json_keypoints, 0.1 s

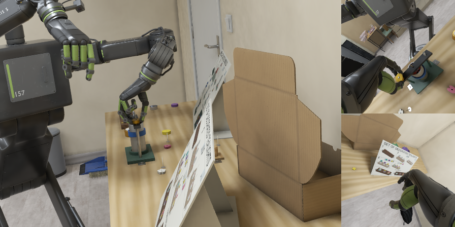R 583 -59 351, -1 -11 -99, 97 22 -3, 39, tips 15 10 125, 15 83 125, 6 44 74, -10 41 66, -22 39 59. L 408 201 143, 1 0 -100, 68 73 1, 19, tips 14 -29 123, 24 -61 126, 6 -63 125, -10 -43 56, -22 -41 51. Base. Camera 1622 -568 525, -77 58 -25, 62 78 -10
{"right": {"points": [584.1, -46.1, 470.5, 554.6, -65.2, 352.1, 611.9, -52.3, 350.3], "thumb": [15.0, 9.7, 124.7], "index": [14.9, 83.3, 125.4], "middle": [6.2, 43.8, 74.1], "ring": [-9.8, 40.6, 65.9], "little": [-21.7, 39.4, 59.4]}, "left": {"points": [406.7, 201.5, 262.9, 421.5, 215.3, 143.1, 395.0, 186.9, 142.8], "thumb": [13.6, -28.6, 123.4], "index": [23.6, -61.4, 125.9], "middle": [5.6, -63.4, 124.8], "ring": [-9.9, -42.9, 55.7], "little": [-21.9, -41.4, 51.2]}, "base": [0.0, 0.0, 0.000]}

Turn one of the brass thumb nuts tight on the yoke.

{"right": {"points": [584.0, -46.3, 470.3, 554.4, -65.3, 351.9, 611.9, -52.3, 350.1], "thumb": [14.8, 9.6, 124.8], "index": [15.0, 83.8, 125.4], "middle": [6.3, 43.9, 74.2], "ring": [-9.8, 40.5, 65.7], "little": [-21.3, 39.4, 58.8]}, "left": {"points": [408.0, 202.6, 262.9, 421.0, 206.8, 143.0, 397.5, 198.2, 142.7], "thumb": [14.6, -30.6, 123.4], "index": [23.6, -60.4, 125.9], "middle": [5.6, -62.4, 124.8], "ring": [-10.0, -43.1, 55.5], "little": [-21.5, -41.4, 51.2]}, "base": [0.1, 0.1, 0.000]}
